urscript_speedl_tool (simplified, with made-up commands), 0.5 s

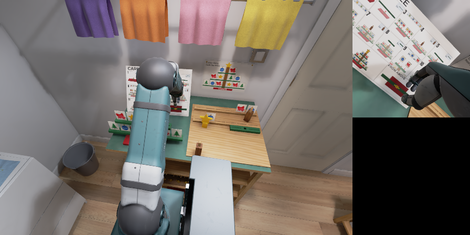R -2 670 745, 0 100 0, 15 0 99, 19, tips 15 30 124, 21 64 126, 4 64 125. Base. Head -80 47. Camera 1650, 0 73 68, 100 0 0

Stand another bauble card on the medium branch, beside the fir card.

speedl(in_tool([0.000, 0.000, 0.000, 0.00, 0.00, 0.00]), a=5)
rq_move(204)
set_thumb([0.000, 0.000, 0.000])
set_index([0.000, 0.000, 0.000])
set_middle([0.000, 0.000, 0.000])
set_base([-0.273, 0.000, 0.000])
set_head([0.00, 0.00])
